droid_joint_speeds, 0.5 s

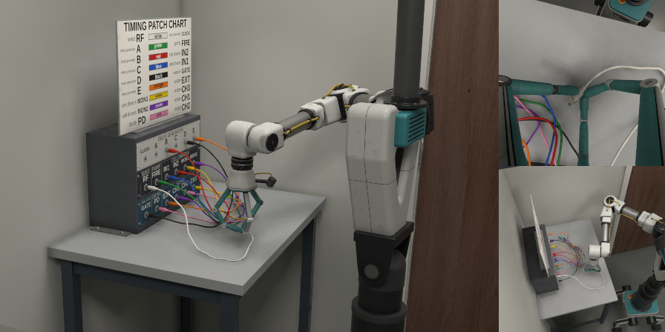R joints 85 48 -100 128 77 -81 0, 458 -142 3, 0 0 -100, 15 99 0, 7, tips 0 -12 166, 6 7 166, -5 8 166. Torso joints 368. Base. Camera -414 1269 656, 50 -83 -26, -85 -52 2

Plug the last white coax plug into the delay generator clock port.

[-0.08, 0.11, 0.00, 0.04, -0.08, 0.02, 0.44, 1.00, 0.000, 0.000, 0.000, 0.000, 0.000, 0.000, 0.000, 0.000, 0.000, 0.000, 0.000, 0.000, 0.000]
